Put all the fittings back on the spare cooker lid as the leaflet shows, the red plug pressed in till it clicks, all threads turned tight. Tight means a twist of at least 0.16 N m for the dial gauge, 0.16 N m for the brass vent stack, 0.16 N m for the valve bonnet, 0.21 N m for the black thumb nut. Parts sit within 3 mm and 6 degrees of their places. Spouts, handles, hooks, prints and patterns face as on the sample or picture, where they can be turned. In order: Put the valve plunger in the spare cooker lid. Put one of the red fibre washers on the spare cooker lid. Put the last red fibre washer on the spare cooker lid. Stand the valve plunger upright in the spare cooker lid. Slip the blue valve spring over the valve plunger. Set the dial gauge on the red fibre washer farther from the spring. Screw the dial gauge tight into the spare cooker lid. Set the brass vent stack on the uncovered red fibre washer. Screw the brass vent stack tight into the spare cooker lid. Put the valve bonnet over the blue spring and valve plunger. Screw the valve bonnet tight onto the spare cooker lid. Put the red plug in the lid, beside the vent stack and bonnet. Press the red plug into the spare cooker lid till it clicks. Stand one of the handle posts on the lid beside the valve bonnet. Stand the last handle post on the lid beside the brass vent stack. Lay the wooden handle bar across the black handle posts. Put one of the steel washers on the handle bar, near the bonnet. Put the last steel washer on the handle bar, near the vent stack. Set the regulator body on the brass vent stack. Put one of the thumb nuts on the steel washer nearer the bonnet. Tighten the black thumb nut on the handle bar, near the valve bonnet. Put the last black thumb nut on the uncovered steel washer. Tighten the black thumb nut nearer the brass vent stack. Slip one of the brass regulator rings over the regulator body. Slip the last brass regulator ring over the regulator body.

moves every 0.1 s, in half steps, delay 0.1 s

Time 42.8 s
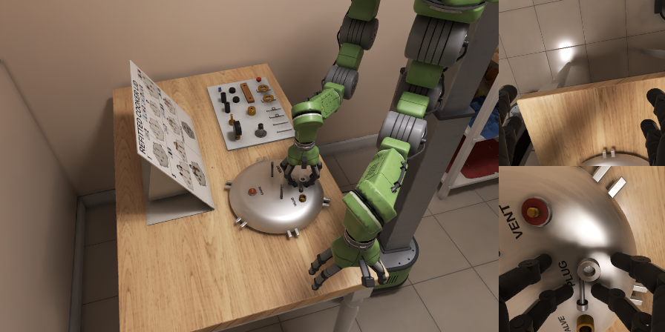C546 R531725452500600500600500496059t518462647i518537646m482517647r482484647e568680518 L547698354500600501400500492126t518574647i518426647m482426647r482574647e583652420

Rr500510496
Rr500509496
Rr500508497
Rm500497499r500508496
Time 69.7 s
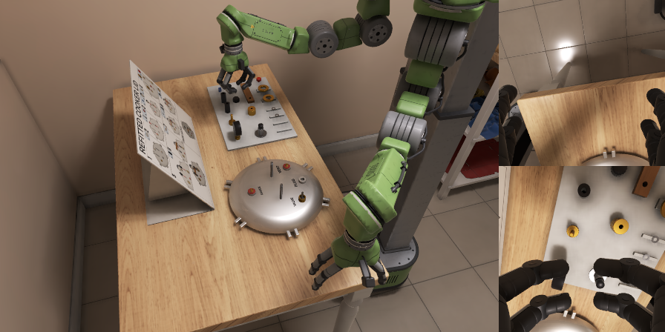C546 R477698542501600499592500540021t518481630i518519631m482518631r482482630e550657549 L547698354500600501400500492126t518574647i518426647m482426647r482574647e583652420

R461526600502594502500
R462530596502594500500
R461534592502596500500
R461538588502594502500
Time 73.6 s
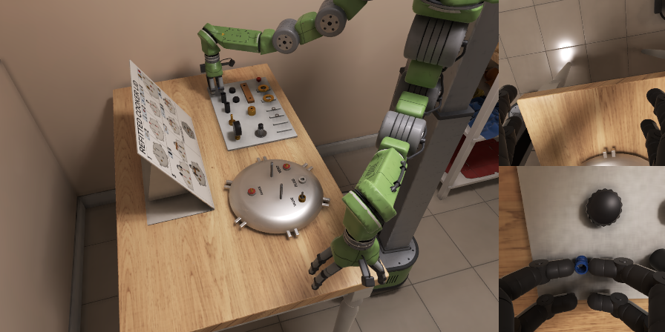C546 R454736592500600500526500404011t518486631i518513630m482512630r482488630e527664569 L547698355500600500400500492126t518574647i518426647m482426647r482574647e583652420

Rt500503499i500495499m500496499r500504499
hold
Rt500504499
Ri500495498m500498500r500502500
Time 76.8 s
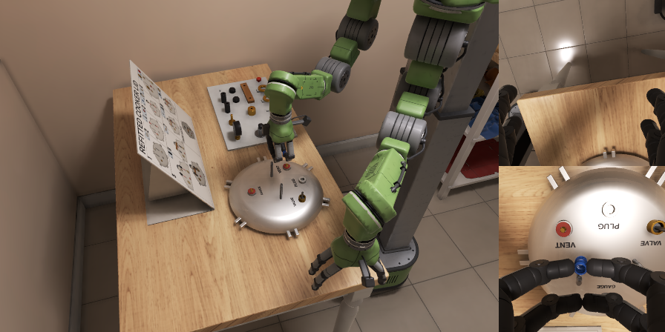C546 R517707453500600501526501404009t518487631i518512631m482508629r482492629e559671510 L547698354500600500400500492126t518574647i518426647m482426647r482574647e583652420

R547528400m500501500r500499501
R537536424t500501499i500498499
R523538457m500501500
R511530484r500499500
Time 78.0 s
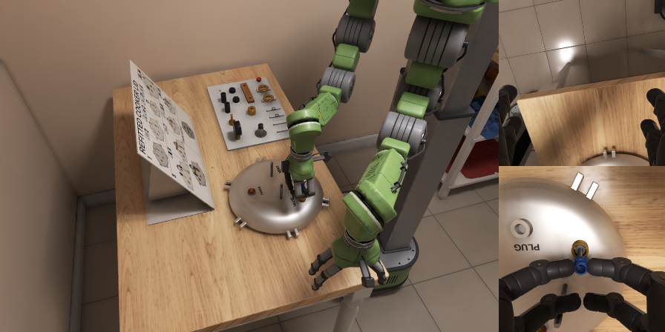C546 R527717433500600500526500404009t518487631i518512631m482508630r482491630e561670500 L547698354500600501400500492126t518574647i518426647m482426647r482574647e583652420

R501498504m500501500r500499500
hold
Rt500501499
R502500502
R503502504499500496500
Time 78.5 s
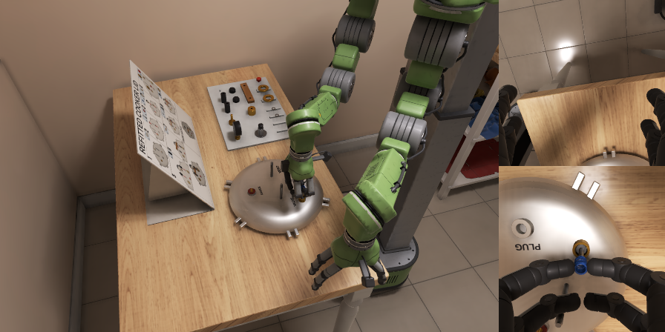C546 R527717433500600500526500404010t518487631i518512631m482509630r482490630e561670500 L547698354500600501400500492126t518574647i518426647m482426647r482574647e583652420

R503504504499500494500
R502512502499500496500t500502499i500497498m500499500r500501500
R502520502500500498500
R502526502
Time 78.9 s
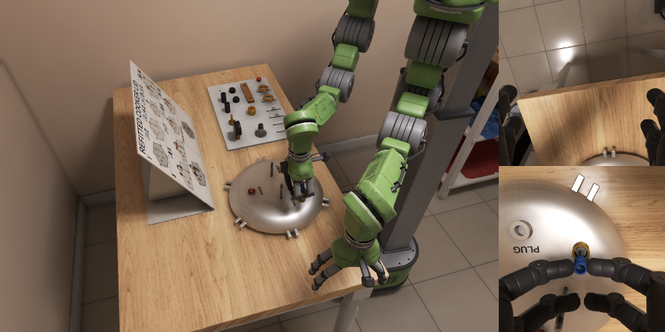C546 R527719433503600500526499404009t518486631i518512631m482509630r482491630e560670501 L547698354500600501400500492126t518574647i518426647m482426647r482574647e583652420

R503530504
R503526504
R500518502r500499500
R500508502m500501500
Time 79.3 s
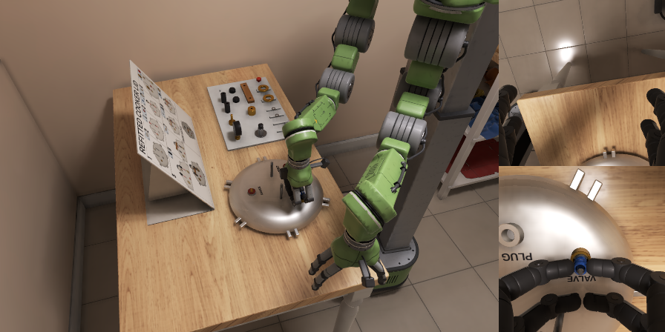C546 R527725433504600500526499404009t518486631i518512631m482508630r482491630e560671501 L547698354500600501400500492126t518574647i518426647m482426647r482574647e583652420

Ri500498499
hold
Ri500497499r500501500
Rm500499500
Rt500501500i500499500r500501500
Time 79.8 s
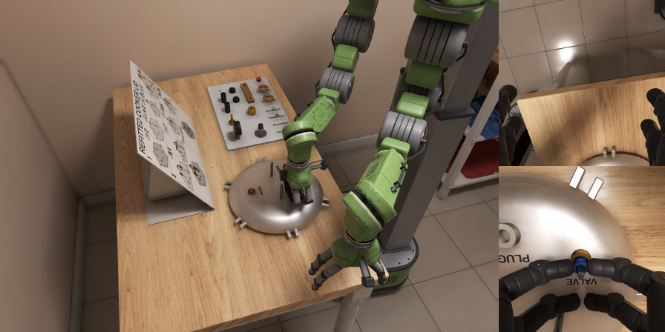C546 R527726433503600500526499404010t518486631i518512631m482509630r482491630e560671501 L547698354500600501400500492126t518574647i518426647m482426647r482574647e583652420

Rt500499500i500501500m500501500r500499500
R502496502t500498500m500502500r500498500
R502494502t500498500i500502500m500503500r500496500
R501484504t500497500i500503500m500504500r500496500
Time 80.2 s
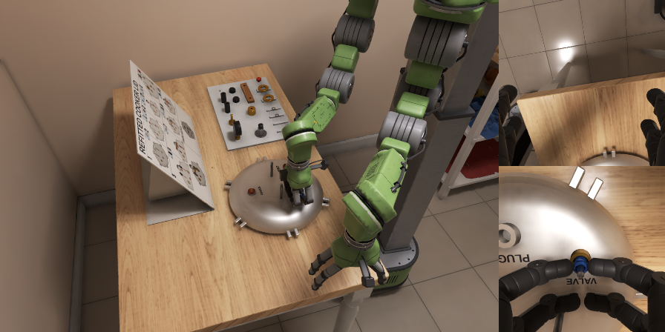C546 R527725433503600500526499404013t518485631i518513631m482510630r482489630e560671501 L547698354500600501400500492126t518574647i518426647m482426647r482574647e583652420

R501472506t500495499i500506499m500508500r500492500
R496458511t500493500i500508500m500510501r500490501
R491450520t500495500i500507500
R488456524i500504500
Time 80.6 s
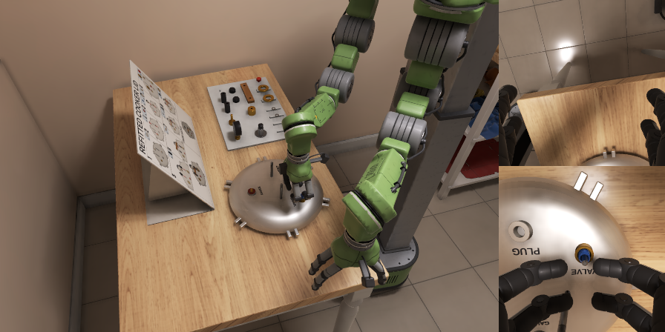C546 R526717435503600499526498404026t518478631i518520631m482519631r482480630e560671502 L547698354500600501400500492126t518574647i518426647m482426647r482574647e583652420

R486470527m500503500
R491484518
R499496508t500501500m500501500
hold
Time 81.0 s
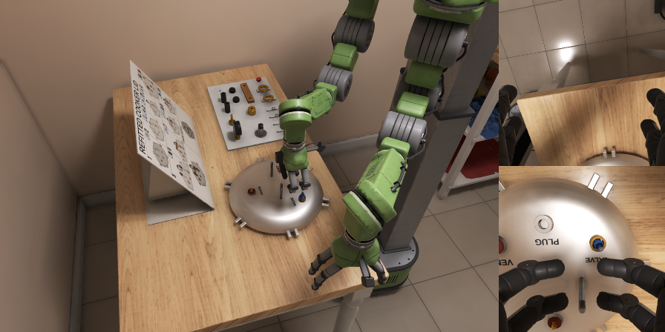C546 R524713438504600499526498404028t518477631i518522631m482522631r482478631e559671504 L547698354500600501400500492126t518574647i518426647m482426647r482574647e583652420

hold
hold
Rt500494506i500506506m500506506r500494506
Rt500478515i500522515m500522515r500478515
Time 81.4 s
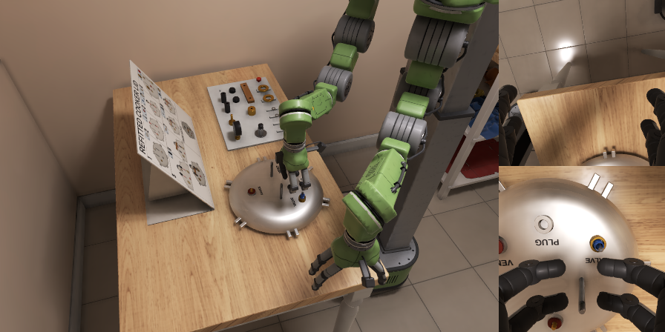C546 R524713438504600500526499404028t518478631i518522631m482522631r482478631e559671503 L547698354500600501400500492126t518574647i518426647m482426647r482574647e583652420

Rt500465516i500540516m500540516r500460516
Rt500457509i500544509m500544509r500456509
Rr500469502
Rt500482498i500516498m500515498r500484498
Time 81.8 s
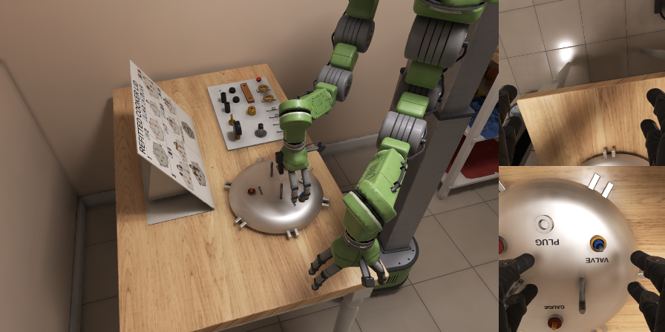C546 R524713438503600500526499404120t518432648i518569648m482569647r482431648e559671503 L547698354500600501400500492126t518574647i518426647m482426647r482574647e583652420

Rt500494499m500505499
hold
R501494504t500505500i500497500m500497500r500503500
R499476506t500513500i500491500m500490500r500509500
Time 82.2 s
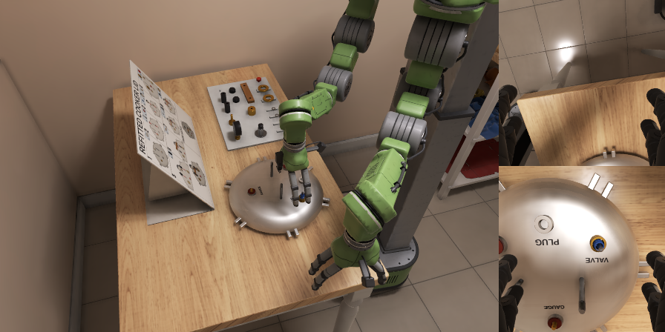C546 R524713438503600500526499404126t518427647i518573647m482573647r482427646e559671503 L547698354500600501400500492126t518574647i518426647m482426647r482574647e583652420

R494458513t500512500i500488500m500488500r500512500
R486452533500496500500t500510500i500489500m500489500r500512500
R475456551500490500500t500506500i500489500m500489500r500512500
R468466562500480500500t500504500i500489500m500488500r500512500
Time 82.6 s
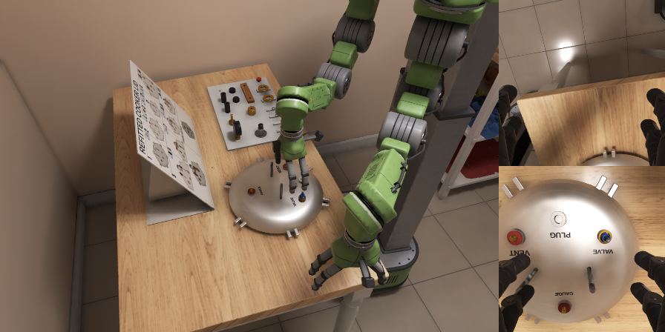C546 R521705443503600499529498404104t518441647i518561647m482560647r482440647e558669505 L547698354500600501400500492126t518574647i518426647m482426647r482574647e583652420

R464476569502468500500t500504500i500489500m500488500r500512500
R462486572502456502500t500505500i500489500m500488500r500512500
R464492569500450502500t500507500i500489500m500488500r500512500
R464496569500448502500t500508500i500488500m500488500r500512500
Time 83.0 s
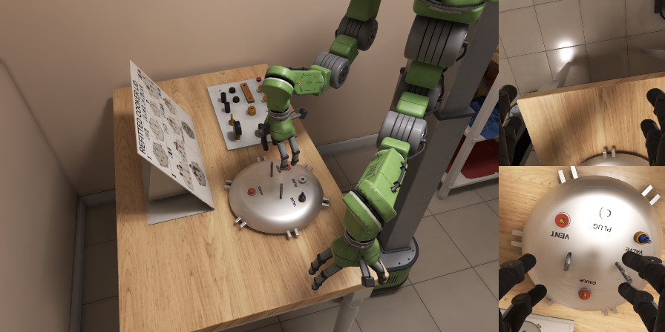C546 R512700459503600500557498418082t518448647i518546647m482544647r482456647e557664515 L547698354500600501400500492126t518574647i518426647m482426647r482574647e583652420

R462498570502446502500t500509500i500488500m500488500r500512500
R462502572502446502500t500509500i500488500m500488500r500512500
R462506572500448500500t500509500i500488500m500494500r500506500
R462508570500448500500t500510500i500495500m500495500r500505500
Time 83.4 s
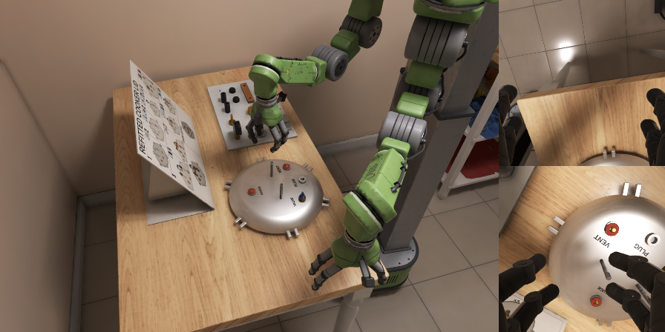C546 R503701474502600501585499447057t518459647i518532647m482531647r482469647e556663524 L547698354500600501400500492126t518574647i518426647m482426647r482574647e583652420

R462508570500446502500t500512500i500495500m500496500r500504500
R462510570500446502500t500505500m500498500r500502500
R464512571500448502500t500503499i500491498m500491498r500508498
R464514571498448502500t500503500i500499500m500499500r500501500
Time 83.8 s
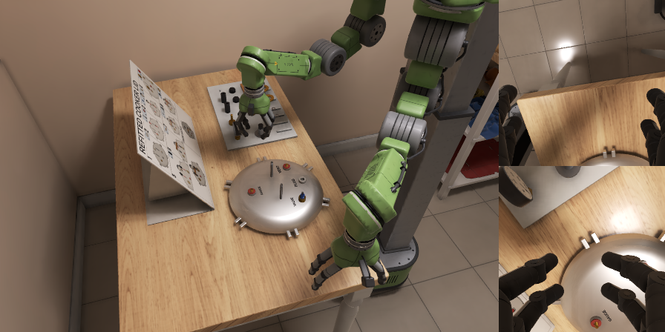C546 R494703490501600501599499485042t518468647i518526647m482527647r482473646e556662530 L547698354500600501400500492126t518574647i518426647m482426647r482574647e583652420

R464514569498448500500t500503499i500498499m500497499r500503499
R464516569500454500500t500507499i500495499m500494499r500506499
R463518567500462502500t500501500i500501500m500501500r500499500
R463522567500472502500t500501501i500503501m500503501r500497501
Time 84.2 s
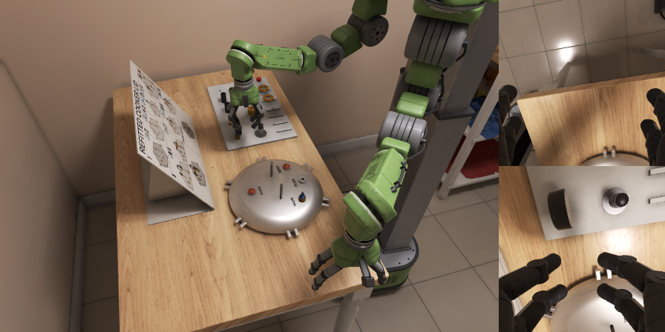C546 R486707504500600500598500519033t518474646i518522646m482522646r482478645e554662536 L547698354500600501400500492126t518574647i518426647m482426647r482574647e583652420

R465524565500484500500
R473524554
R482522538
R491514520500500502500
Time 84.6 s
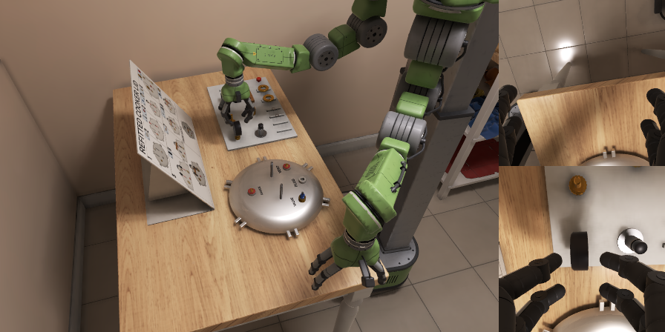C546 R480713516501600500596499526038t518473647i518527647m482527647r482473647e551664539 L547698354500600501400500492126t518574647i518426647m482426647r482574647e583652420

hold
R502500502
hold
hold
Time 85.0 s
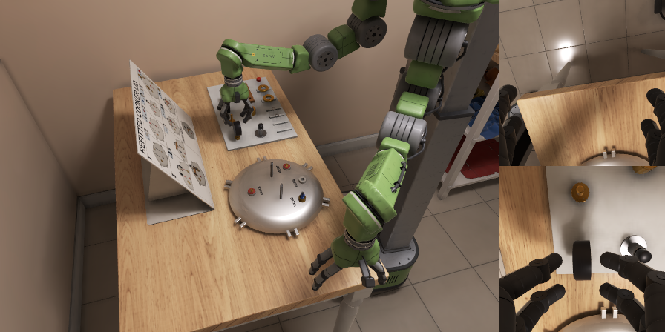C546 R479713516500600500596500527038t518473647i518527647m482527647r482473647e551664540 L547698354500600501400500492126t518574647i518426647m482426647r482574647e583652420

hold
R500518502t500502500i500499500m500499500r500501500
R502536502t500506498i500493498m500493498r500506498
R502538502t500503500i500497500m500498500r500502500
R500532502t500502499i500497499m500497499r500503499
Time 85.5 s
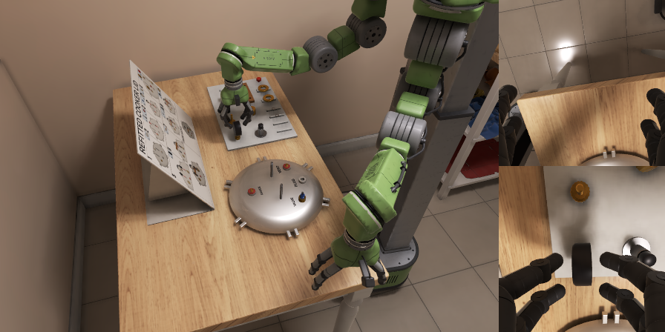C546 R479719516501600500596499526031t518476646i518523646m482524646r482476646e552667540 L547698354500600501400500492126t518574647i518426647m482426647r482574647e583652420

R500518502t500505499i500494499m500494499r500506499
Rt500501500i500499500m500499500r500500501
Rt500503499i500495499m500496499r500504499
Rt500498501i500503501m500503501r500498501
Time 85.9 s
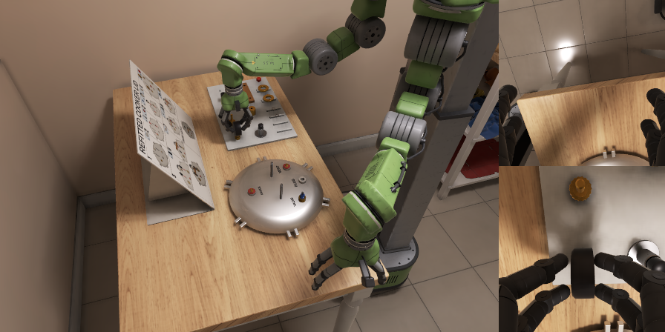C546 R479722516500600500596500526025t518479646i518520646m482520645r482479646e552668540 L547698354500600501400500492126t518574647i518426647m482426647r482574647e583652420

Rt500501501i500500501m500500501r500501501
Rt500503501i500498501m500498501r500503501
hold
Rt500505500i500495500m500496500r500505500
Rt500504500i500495500m500496500r500505500
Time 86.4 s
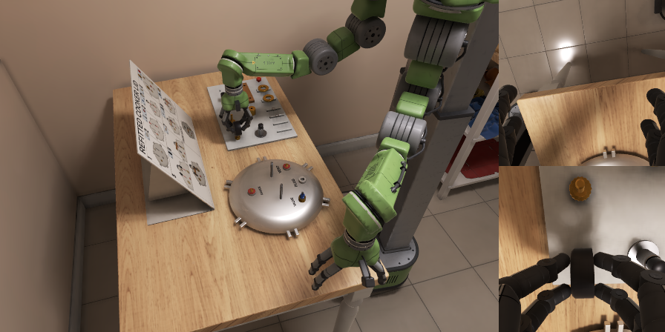C546 R479722516500600500596500526021t518482647i518519647m482519646r482482647e552668540 L547698354500600501400500492126t518574647i518426647m482426647r482574647e583652420

Rt500503499i500495499m500496499r500505499
Rt500509496i500485494m500486495r500514494
Rt500516492i500476489m500477489r500523489
Rt500518492i500474487m500474488r500525488
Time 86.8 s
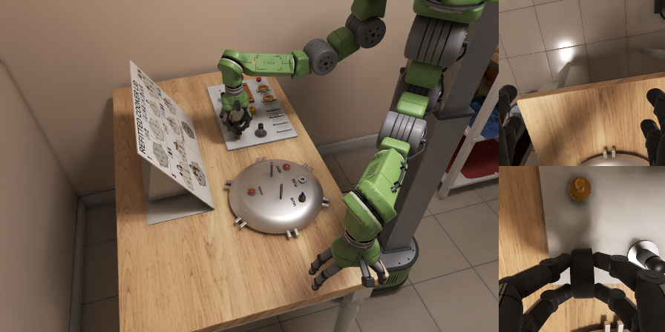C546 R479722516500600500596500526017t518484646i518517646m482517646r482484646e552668540 L547698354500600501400500492126t518574647i518426647m482426647r482574647e583652420

R502498502m500475488
hold
Ri500475488m500476489
hold
R502496502
R502480502
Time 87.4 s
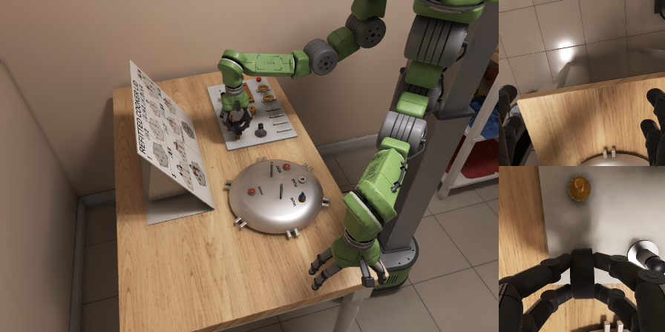C546 R479722516500600500596500526016t518484646i518516646m482517646r482484646e552668540 L547698354500600501400500492126t518574647i518426647m482426647r482574647e583652420

R503462495
R508452466
R514450430
R518456405
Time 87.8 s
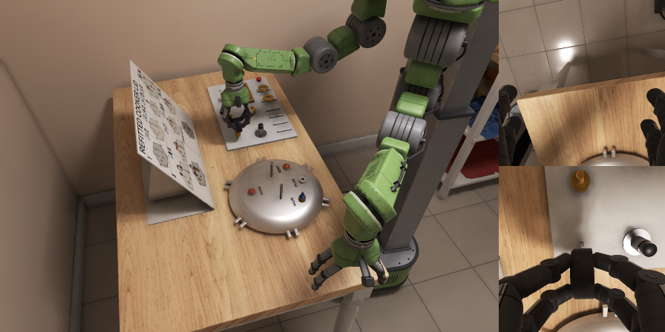C546 R480714511500600500596500526016t518484646i518516646m482517646r482484646e552666538 L547698354500600500400500492126t518574647i518426647m482426647r482574647e583652420

R520468393
R521476391
R523480388
R523482388
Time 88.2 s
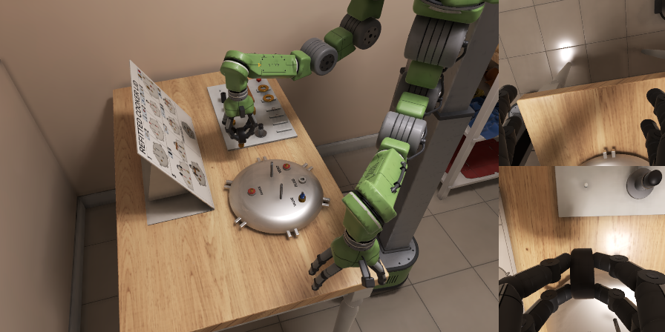C546 R485707484500600501596500526016t518484646i518516646m482517646r482484646e548660525 L547698354500600501400500492126t518574647i518426647m482426647r482574647e583652420

R523486388
R523490386
R523492388
R522498395
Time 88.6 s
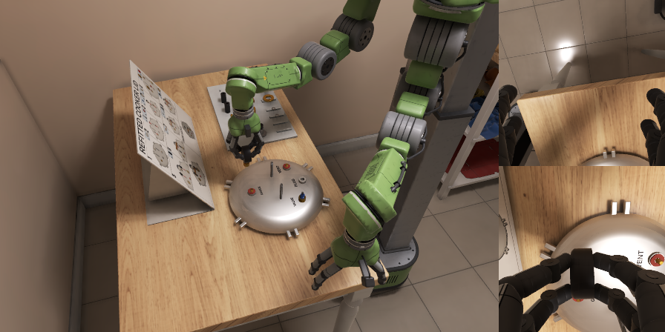C546 R490705459501600501596499526016t518484646i518516646m482517646r482484646e544656511 L547698354500600500400500492126t518574647i518426647m482426647r482574647e583652420

R518504407
R513508435
R509510460
R505508485
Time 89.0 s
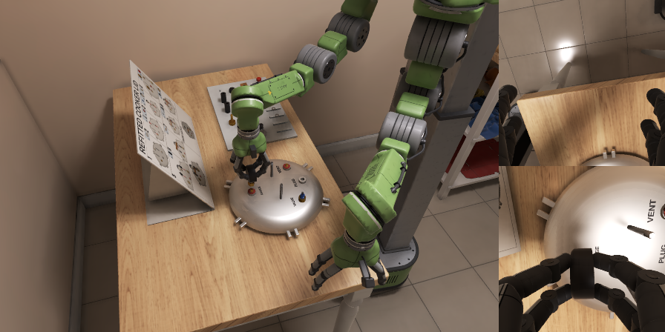C546 R493707443501600501596499526016t518484646i518516646m482517646r482484646e543651501 L547698354500600501400500492126t518574647i518426647m482426647r482574647e583652420

hold
hold
R500498502
hold
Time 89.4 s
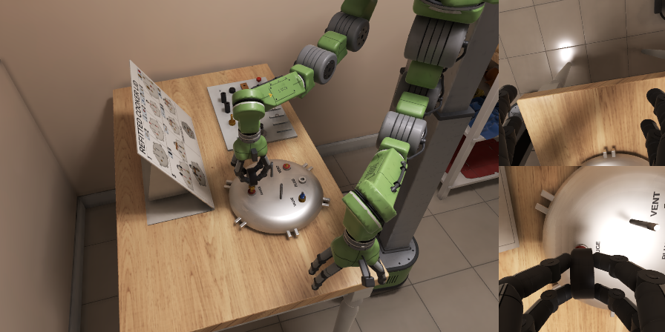C546 R493708442500600500596500526016t518484646i518516646m482517646r482484646e543652501 L547698354500600501400500492126t518574647i518426647m482426647r482574647e583652420

hold
R501502504
R501504504
R500504502
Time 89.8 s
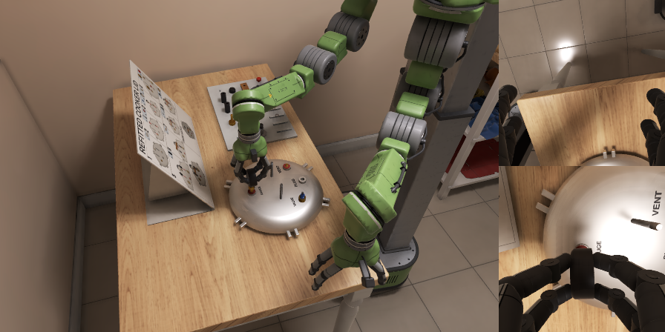C546 R493709442500600500596500526016t518484646i518516646m482517646r482484646e543652501 L547698354500600501400500492126t518574647i518426647m482426647r482574647e583652420

R502504502
R502506502
R502506502500500500500
R503504504
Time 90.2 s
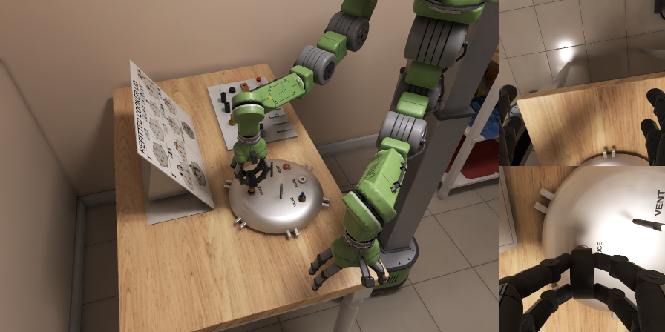C546 R492710442500600500596500526016t518484646i518516646m482517646r482484646e543652501 L547698354500600501400500492126t518574647i518426647m482426647r482574647e583652420

R503506504
hold
R502498502
hold
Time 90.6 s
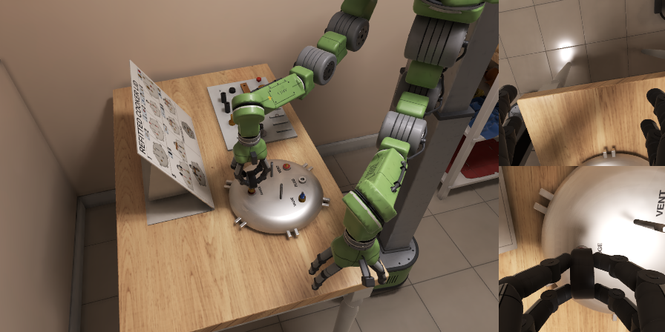C546 R492711442500600500596500526016t518484646i518516646m482517646r482484646e543653501 L547698354500600501400500492126t518574647i518426647m482426647r482574647e583652420

hold
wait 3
R502498502500548500500
R502500502500596500500
R502500502500612502500
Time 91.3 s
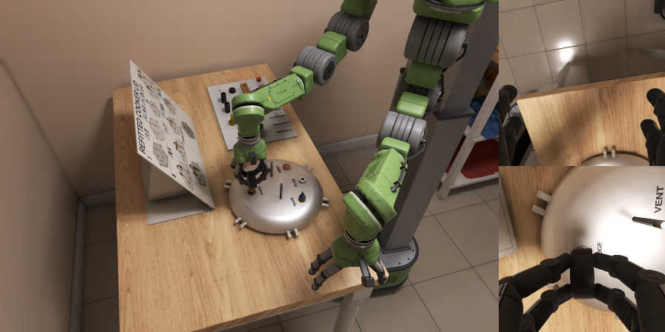C546 R492711442500600500600500502016t518484646i518516646m482517646r482484646e543654501 L547698354500600501400500492126t518574647i518426647m482426647r482574647e583652420

R502498502500614502500
R502500502498614500500
R502500502498614500500
R502500502500614500500
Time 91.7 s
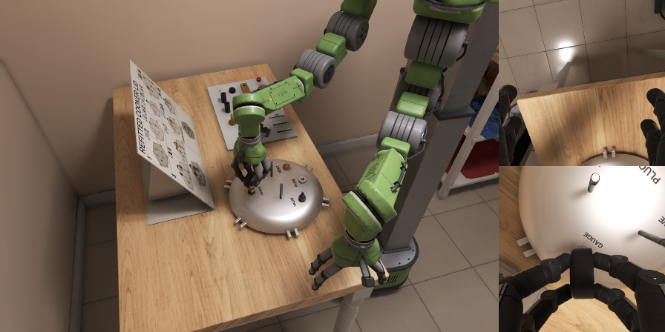C546 R493711442500600500567500426016t518484646i518516646m482517646r482484646e543656501 L547698354500600501400500492126t518574647i518426647m482426647r482574647e583652420

R502500502500614500500
R502500502500614500500
R502500502500612500500
R500500502498614500500
